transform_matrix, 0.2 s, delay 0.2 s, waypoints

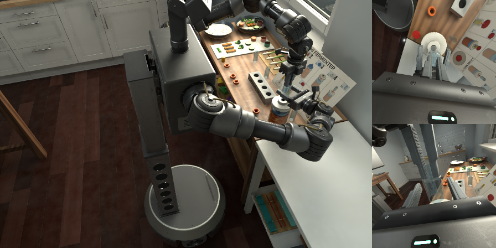R 541 2 244, -34 94 0, 94 34 0, 65. L 544 -6 284, 0 0 -100, 97 25 0, 10. Base. Camera -103 -843 1099, 12 66 -74, 97 -24 -5
right matrix: -0.002 0.940 -0.343 0.541 -0.002 0.343 0.940 0.002 1.000 0.003 0.001 0.244; gripper: 0.065
left matrix: -0.253 0.968 0.000 0.544 0.968 0.253 0.000 -0.006 0.000 0.000 -1.000 0.284; gripper: 0.010
base: 0.000 0.000 0.000

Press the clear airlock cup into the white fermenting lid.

right matrix: -0.004 0.938 -0.346 0.541 0.007 0.346 0.938 0.001 1.000 0.002 -0.008 0.243; gripper: 0.022
left matrix: -0.242 0.970 0.004 0.544 0.970 0.242 0.000 -0.006 -0.001 0.004 -1.000 0.284; gripper: 0.000
base: 0.000 0.000 0.001
